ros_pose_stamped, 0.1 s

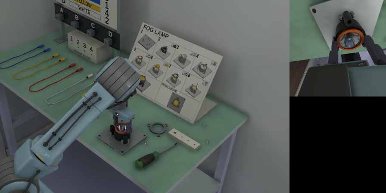R 525 67 859, 0 -1 -100, 0 -100 1, 55. Base. Camera -241 -696 1807, 62 51 -60, 66 -75 5
pose: {position: {x: 0.5246, y: 0.0671, z: 0.8586}, orientation: {x: 1.000, y: 0.000, z: -0.002, w: 0.007}}
gripper: {position: 0.0551}
base: {forward: 0.0000, left: 0.0000, turn_left: 0.000}

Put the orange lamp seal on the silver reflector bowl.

pose: {position: {x: 0.5246, y: 0.0670, z: 0.8587}, orientation: {x: 1.000, y: 0.000, z: -0.002, w: 0.007}}
gripper: {position: 0.0702}
base: {forward: -0.0002, left: 0.0000, turn_left: 0.000}
